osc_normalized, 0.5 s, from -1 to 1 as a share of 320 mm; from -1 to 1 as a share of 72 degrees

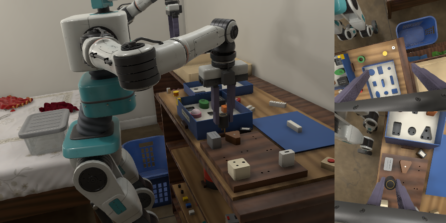R 384 -329 144, -1 10 -99, 100 8 0, 31. L 369 392 290, 0 0 -100, 0 100 0, 128. Base. Camera 132 -1187 510, 10 93 -35, 99 -14 -10

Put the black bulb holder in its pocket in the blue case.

[0.024, 0.103, 0.012, 0.001, 0.000, -0.198, 1.00, 0.000, 0.000, 0.000, 0.000, 0.000, 0.000, -1.00, 0.000, 0.000, 0.000]
